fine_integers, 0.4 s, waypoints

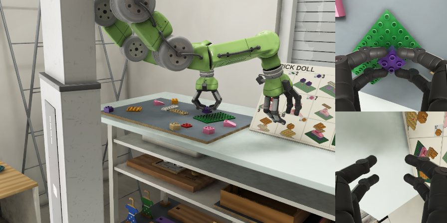R 524 -277 122, 39 -7 -92, 92 -4 40, 44, tips 18 -30 147, 18 30 146, -18 30 146, -18 -30 146. L 500 120 52, 7 0 -100, -71 70 -5, 12, tips 19 15 130, 18 -13 131, -18 -13 131, -18 14 131. Base. Camera -381 -1041 416, 49 83 -25, 86 -50 2
52402,-27682,12180,20276,19163,3469,4389,1843,-2993,14650,1842,2996,14629,-1842,2996,14629,-1842,-2995,14629,50040,12028,5156,-11851,28410,-392,1180,1875,1462,13020,1842,-1317,13061,-1842,-1253,13060,-1842,1386,13107,0,0,0

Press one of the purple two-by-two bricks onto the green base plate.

52294,-27674,12244,20276,19167,3477,4403,1843,-2987,14654,1842,3031,14635,-1842,3031,14635,-1842,-3029,14635,50224,11241,4009,-12318,28827,57,0,1855,679,12533,1842,87,12257,-1842,122,12259,-1842,-116,12208,8,2,-2
